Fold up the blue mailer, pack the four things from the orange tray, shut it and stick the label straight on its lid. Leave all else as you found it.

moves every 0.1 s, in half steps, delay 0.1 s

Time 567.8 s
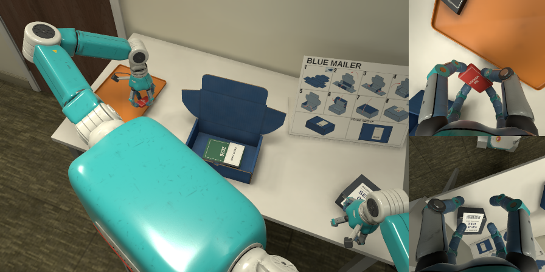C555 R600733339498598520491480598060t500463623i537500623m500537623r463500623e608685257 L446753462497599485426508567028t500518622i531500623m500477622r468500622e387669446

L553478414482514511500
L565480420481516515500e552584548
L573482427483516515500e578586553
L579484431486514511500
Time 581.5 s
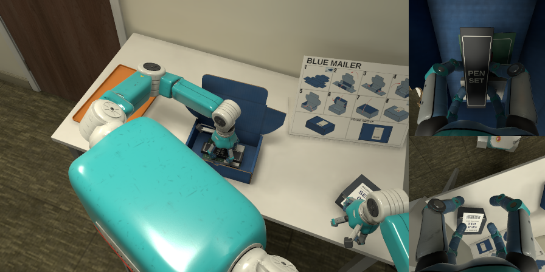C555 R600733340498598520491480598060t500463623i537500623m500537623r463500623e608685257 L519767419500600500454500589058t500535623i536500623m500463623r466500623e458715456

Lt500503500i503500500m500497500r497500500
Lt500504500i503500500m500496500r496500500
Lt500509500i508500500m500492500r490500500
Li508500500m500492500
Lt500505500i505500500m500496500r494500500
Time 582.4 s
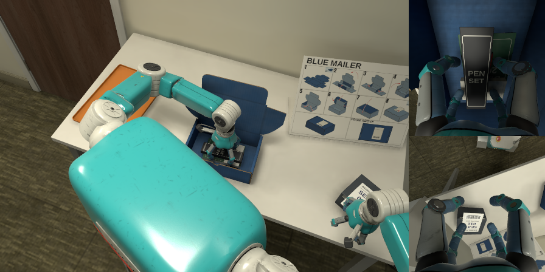C555 R600733340498598520491480598060t500463623i537500623m500537623r463500623e608685257 L519765418500600500454500589075t500544623i544500623m500455623r456500623e458714456

L500442500
L498444498
L498464498
hold
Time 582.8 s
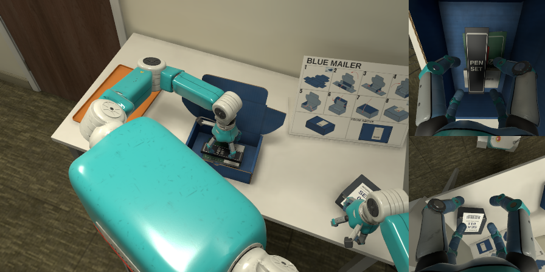C555 R600733340498598520491480598060t500463623i537500623m500537624r463500623e608685257 L519755418500600500454500589075t500544623i544500623m500456623r456500623e459709458

hold
hold
R500498498 L500498500
R502498498 L504498500 B499500503
R504496498500502500500 L508498502500502500500 B497500506
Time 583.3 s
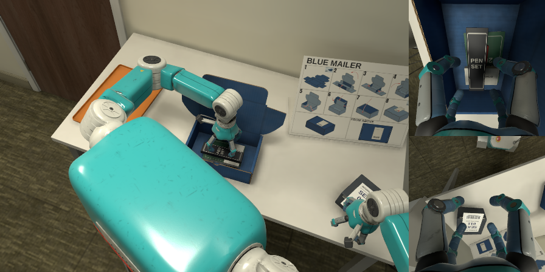C555 R600733339498598520490480598060t500463623i537500623m500537623r463500623e607685256 L520755419500600500454500589075t500544623i544500623m500456623r456500623e460709457

R506496498 L510496504 B495500510
R506496498 L512496505500502500500 B494500513
R508496498500502500500 L516496505500502500500 B492500516
R512498499500504500500 L522498507500504500500 B491501519
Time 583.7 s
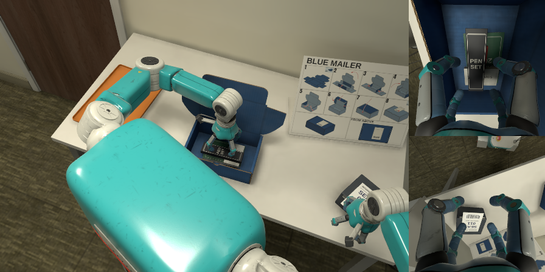C555 R600733341498598520489480597060t500463623i537500623m500537623r463500623e608685258 L519755419500600500453500588075t500544623i544500623m500456623r456500623e456708454

R512498495500506500500 L528498508500506500500 B490502521
R515498491500506498500 L531498509502506500500 B489502523
R517496490500506498500 L533496507502506498500 B488503526
R515496490500506500500 L533496508500506498500 B487503528
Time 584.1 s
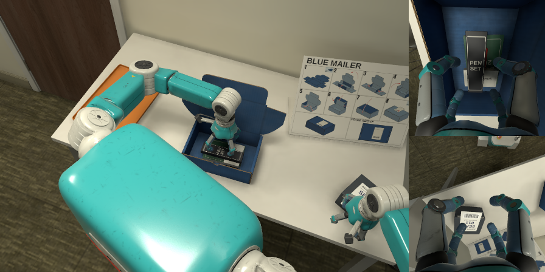C555 R601733342498598520488480597060t500463623i537500623m500537624r463500623e608684259 L518755419499600500452500588075t500544623i544500623m500456623r456500623e453707448

R515496490500506500500 L535496510500506500500 B487504531
R515496490502506500500 L535498511500508500500 B487505534
R518498490502508500500 L537498511500508500500 B487505535
R516498488500508500500 L537496508500508500500 B487506537
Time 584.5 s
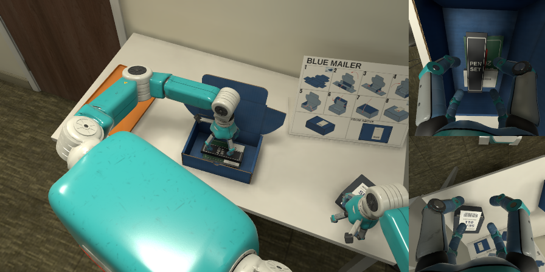C555 R600733343498598520488480597060t500463623i537500623m500537623r463500623e608682260 L518755420500600500452500588075t500544623i544500623m500456623r456500623e449706440

R517496487500508500500 L535496506500508498500 B487507536
R516496483500508500500 L538498505500508498500 B487507534
R514498481500508500500 L536498504500508500500 B487508533
R513498480500508498500 L534496504502506500500 B488509532
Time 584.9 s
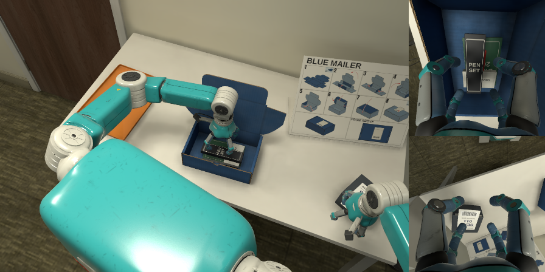C555 R601733344498598520488480597060t500463623i537500623m500537623r463500623e608680260 L518755420500600499452500588075t500544623i544500623m500456623r456500623e447705432

R511498482500506498500 L531496501502506500500 B490510530
R508496484500506500500 L529498501500506500500 B491511527
R509496482500506500500 L527498501501506498500 B492511522
R507496477500506500500 L523496494501506498500 B493512519
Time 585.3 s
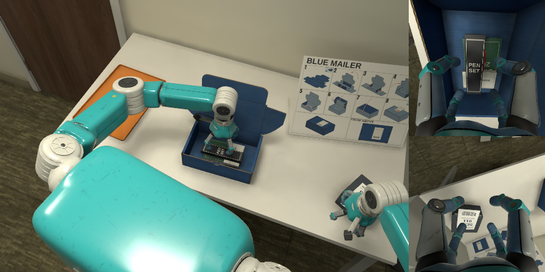C555 R601733344498598520488480597060t500463623i537500623m500537623r463500623e608676261 L518755421500600500451500587075t500544623i544500623m500456623r456500623e446703426

R502496478500506500500 L517496492500506500500 B495512514
R502498480 L514498494500506500500
R503498482500504500500 L514498494
R502498482500504500500 L513496492500504500500
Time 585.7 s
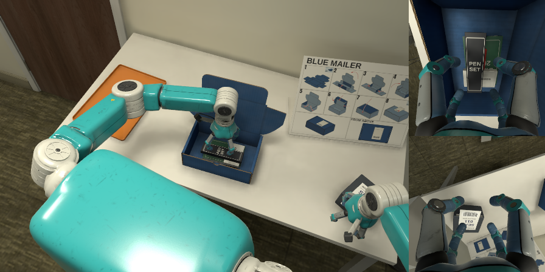C555 R601733342498598520489480597060t500463623i537500623m500537623r463500623e608672259 L519755420500600500453500588075t500544623i544500623m500456623r456500623e447703423

R500496481500504500500 L509496492
R500498487 L506498496
R500498494 L505498497501502498500
hold
